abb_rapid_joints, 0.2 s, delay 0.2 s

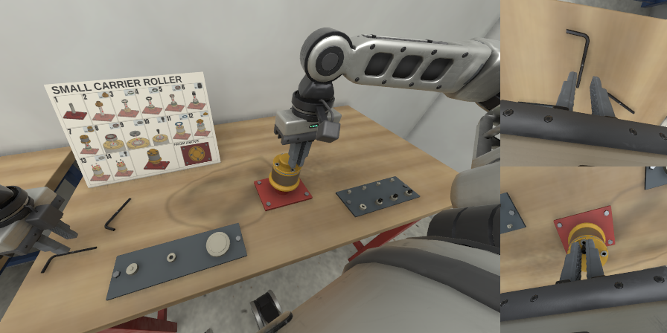R joints 116 71 -103 130 104 -93 -110, 321 -262 157, 0 0 -100, 20 98 0, 9. L joints 98 57 -108 107 91 -78 -55, 425 259 48, 0 0 -100, 97 -26 0, 22. Torso joints 364. Base. Camera 113 -37 421, 64 -32 -70, -45 -89 0
T_ROB_R: MoveAbsJ [115.7,71.2,-102.9,130.3,103.9,-93.5,-110.0], vmax, fine, tool0;
T_ROB_R: g_MoveTo 8.8;
T_ROB_L: MoveAbsJ [98.0,56.8,-108.0,107.4,90.7,-78.0,-55.4], vmax, fine, tool0;
T_ROB_L: g_MoveTo 21.7;
Set_torso [364.2];
Set_base [0.0,0.0,0.0];

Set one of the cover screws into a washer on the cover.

T_ROB_R: MoveAbsJ [114.4,71.4,-103.5,130.8,102.2,-92.3,-109.9], vmax, fine, tool0;
T_ROB_R: g_MoveTo 0.0;
